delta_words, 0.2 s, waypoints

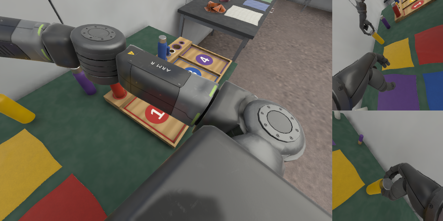R -529 331 244, 0 100 0, -98 0 18, 31, tips 15 23 124, 25 68 125, 6 70 125, -10 41 57, -21 41 52. L -564 312 -168, 0 100 0, -18 0 -98, 56, tips 14 -11 124, 24 -82 125, 7 -83 125, -10 -41 66, -22 -39 59. Base. Head -43 54. Camera 1315, 5 85 53, 100 -6 0

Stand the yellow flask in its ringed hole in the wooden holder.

R right 16 up 39 away 10 cw 2 close 15t502525492i498487496m500486495r500501498l500500500 L right 0 open 1t500500500i500500500m500500500r500501501l500501500
